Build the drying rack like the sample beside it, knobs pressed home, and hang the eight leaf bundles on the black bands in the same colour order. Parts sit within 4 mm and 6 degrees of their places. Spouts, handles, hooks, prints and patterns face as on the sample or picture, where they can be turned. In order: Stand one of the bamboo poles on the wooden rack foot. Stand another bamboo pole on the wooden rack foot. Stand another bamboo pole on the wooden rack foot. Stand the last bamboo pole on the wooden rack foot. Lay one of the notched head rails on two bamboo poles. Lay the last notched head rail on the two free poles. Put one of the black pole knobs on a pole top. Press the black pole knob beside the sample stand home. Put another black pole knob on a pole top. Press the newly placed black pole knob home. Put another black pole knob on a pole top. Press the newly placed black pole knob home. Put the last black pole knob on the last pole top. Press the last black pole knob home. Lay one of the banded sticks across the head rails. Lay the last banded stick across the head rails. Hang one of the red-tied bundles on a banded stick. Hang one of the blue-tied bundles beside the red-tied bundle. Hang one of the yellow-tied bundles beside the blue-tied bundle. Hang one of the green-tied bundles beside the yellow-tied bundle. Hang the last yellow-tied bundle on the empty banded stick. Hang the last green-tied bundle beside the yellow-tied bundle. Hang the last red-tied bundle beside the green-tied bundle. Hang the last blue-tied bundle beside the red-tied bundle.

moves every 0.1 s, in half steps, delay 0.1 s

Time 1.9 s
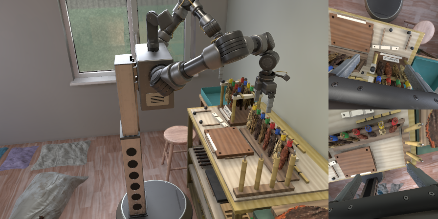C527 R606638526500600500514500401110e556559489 L573639638500600500486500599110e530535675

hold
R492502490
R480504476e476490480
R460508450e454482464
R441510428e438488442
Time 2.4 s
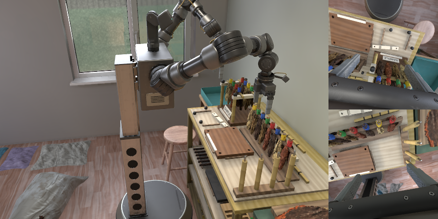C527 R603639522500600500514500401110e554559487 L573640638500600500486500599110e530535675

R429514413e425496431
R425516407e417496433
R423518405e413504435
R423516407e412506441
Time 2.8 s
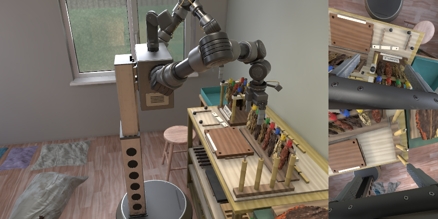C527 R589642504500600500514500401110e539557474 L573639637500600500486500599110e530535675

R423516407e410504449
R423516407e406500459
R423516405e408508463
R423516405e408508469
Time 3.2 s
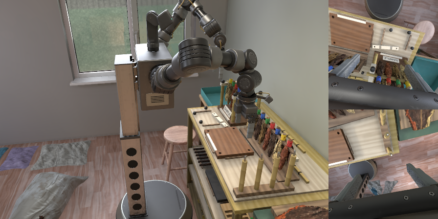C527 R573646484500600501514501401110e520558462 L573640638500600500486500599110e530535675

R425514407e412506477
R427514409e418508483
R441512424
R458506444
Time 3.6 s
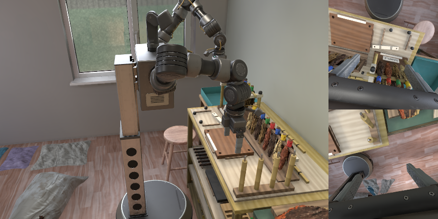C527 R558650465500600501514501401110e501561456 L573640638500600500486500599110e530535675

R476502466
R490500486
hold
hold
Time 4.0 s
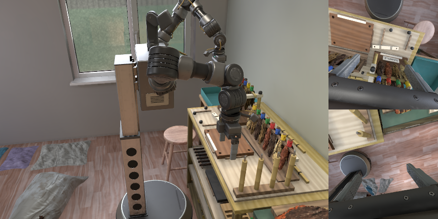C527 R553651460500600500514500401110e494562455 L573640638500600500486500599110e530535675

hold
B500500499
B500500493
B500500483
B500500471
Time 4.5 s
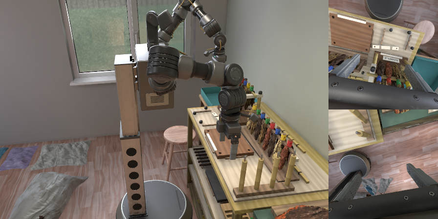C527 R552650459500600500513500401110e493562455 L573640637500600500486500599110e530535675

R496500496 B500500460
L498498496 B500500450
B500500441
R498500500 B500500434
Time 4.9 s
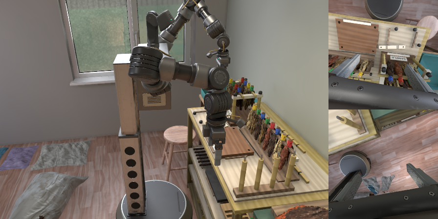C527 R536650450500600500502500400110e477562453 L577640625500600500498500600110e538535667

L500500500 B500500429
L500500500 B500500425
B500500422
R498500500 B500500422
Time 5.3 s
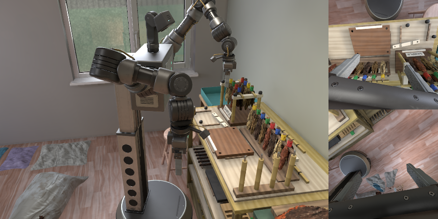C527 R503650438500600500481500402110e445562454 L580639600500600500519500598110e551535650

L498500500 B500500423
B500500425
B500500430
B500500436
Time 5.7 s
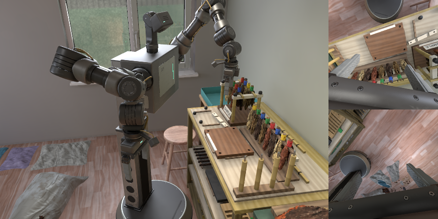C527 R464651434500600500459500409110e412562462 L577639573500600500541500591110e561535628

B500500444
L502500502 B500500452
R502498500 B500500462
R504498500 B500500473
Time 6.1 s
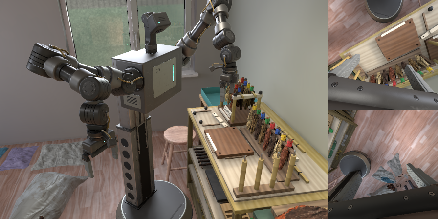C527 R436651437500600500444500417110e389562474 L571639554500600500556500583110e564535611

L502500502 B500500485
R506500502 L504500504
hold
hold
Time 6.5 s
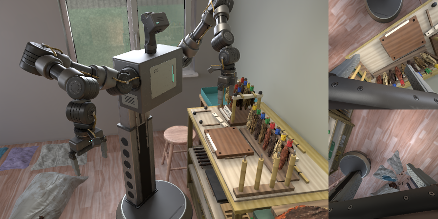C527 R427651438500600500439500421110e383562478 L568639549500600500561500579110e565535606

hold
L498500500
hold
hold
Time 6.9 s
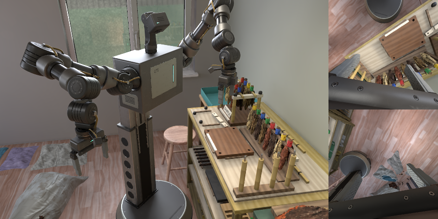C527 R428650438500600500439500421110e383562477 L568639549500600500561500580110e565535606

R500498500
hold
hold
L508500488502486502460e516514492
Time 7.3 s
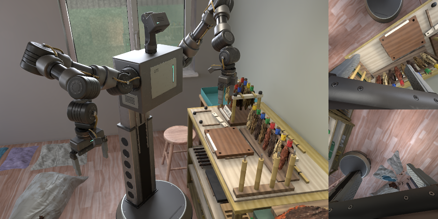C527 R428650438500600500439500421110e383562477 L568640549500600500561500580110e565535606

L520500472504470506460e532530482
L534500450506448512460
L545500434506432516460
L551502424504420518467
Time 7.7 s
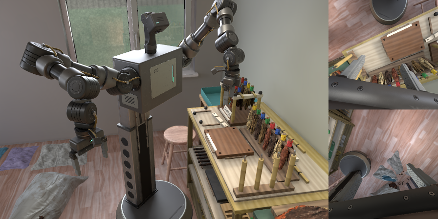C527 R428650438500600500439500421110e383562477 L572639544495600502543500590079e570540602

L553502418502416518500
L553500416500416520500
L553498416496418520500
L555498416492416518500
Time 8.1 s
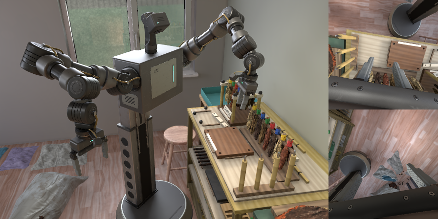C527 R428650438500600500439500421110e383562477 L583639527481598498485499599046e578553593

L557500414490416516500
L559504412486414514500
L559510410484416512500
L561518412482416510500
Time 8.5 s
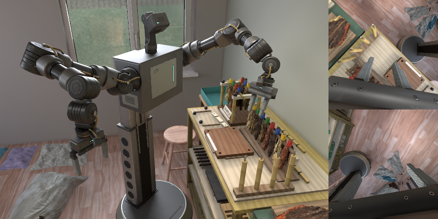C527 R428650438500600500439500421110e383562477 L595640509476594478431499572046e584567587

L563528412480416506500
L563546414480420504500
L561564420480424502500
L550584436484440498500
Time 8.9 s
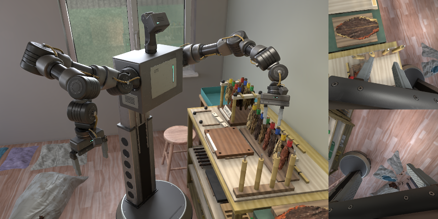C527 R428650438500600500439500421110e383562477 L608646491490589456402499521046e587581581

L536592456488458496500
L518578476494476498500
L508554490496490498500
L502526498
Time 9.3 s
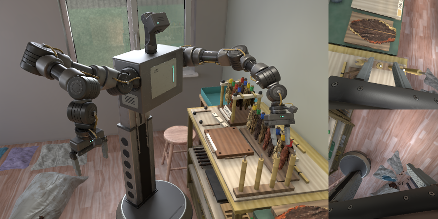C527 R428650438500600500439500421110e383562477 L616664481506585448401499487046e587596575

L500508500
hold
hold
hold
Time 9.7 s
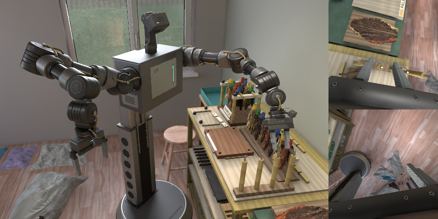C527 R428650438500600500439500421110e383562477 L616667481507585448401500487046e587598575

L498518502
L498538502
L498560502
L500572500500500498500
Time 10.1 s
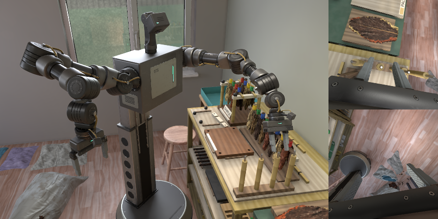C527 R428650438500600500439500421110e383562477 L615671481507585448401500487046e588600575

L498578500
L500568500
L500552502
L500534502
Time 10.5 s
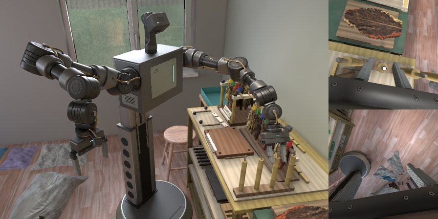C527 R428650438500600500439500421110e383562477 L615686481507585448401500487046e587610574

L500518502
hold
hold
L500500500500500500460
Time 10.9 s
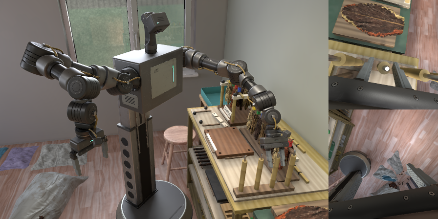C527 R428650438500600500439500421110e383562477 L615691481507585448401501487046e587614574

L502500500500500500460
L500500500500500500460
hold
L500500502500500500470
hold
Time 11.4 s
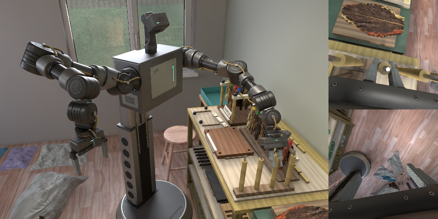C527 R428650438500600500439500421110e383562477 L615691481507585448401501487021e587614574

hold
L500500500
hold
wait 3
L500480500
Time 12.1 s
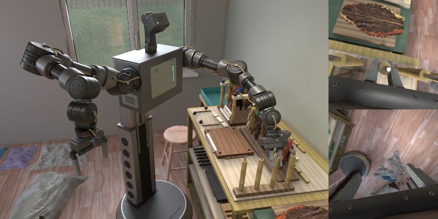C527 R428650438500600500439500421110e383562477 L615691481508585448401501487020e587614574

L500458500
L502434500
L500420502
L498422504
